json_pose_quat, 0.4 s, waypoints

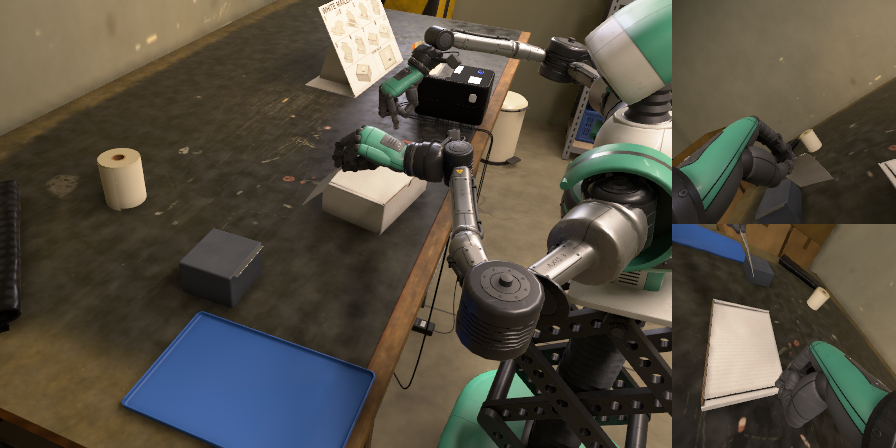R 559 -144 150, -7 5 -100, 64 77 0, 0, tips 21 44 80, 18 46 124, 6 44 74, -10 40 66, -22 38 60. L 521 205 221, 71 3 -71, -70 -11 -71, 0, tips 15 -39 123, 23 -48 125, 6 -52 125, -10 -42 56, -22 -42 51. Base. Camera 117 1039 748, 36 -73 -59, -88 -48 5
{"right": {"position": [0.559, -0.144, 0.150], "rotation": [0.040, -0.341, -0.939, -0.013], "gripper": 0.000, "thumb": [0.021, 0.044, 0.080], "index": [0.018, 0.046, 0.124], "middle": [0.006, 0.044, 0.074], "ring": [-0.010, 0.040, 0.066], "little": [-0.022, 0.038, 0.060]}, "left": {"position": [0.521, 0.205, 0.221], "rotation": [0.265, -0.690, 0.614, -0.277], "gripper": 0.000, "thumb": [0.015, -0.039, 0.123], "index": [0.023, -0.048, 0.125], "middle": [0.006, -0.052, 0.125], "ring": [-0.010, -0.042, 0.056], "little": [-0.022, -0.042, 0.051]}, "base": [0.000, 0.000, 0.000]}

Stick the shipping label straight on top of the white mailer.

{"right": {"position": [0.568, -0.137, 0.144], "rotation": [0.074, -0.279, -0.957, 0.005], "thumb": [0.021, 0.044, 0.081], "index": [0.017, 0.048, 0.124]}, "left": {"position": [0.526, 0.108, 0.220], "rotation": [0.253, -0.690, 0.614, -0.288], "thumb": [0.015, -0.047, 0.121], "index": [0.021, -0.042, 0.123], "middle": [0.006, -0.050, 0.124], "ring": [-0.010, -0.043, 0.056], "little": [-0.021, -0.042, 0.051]}}
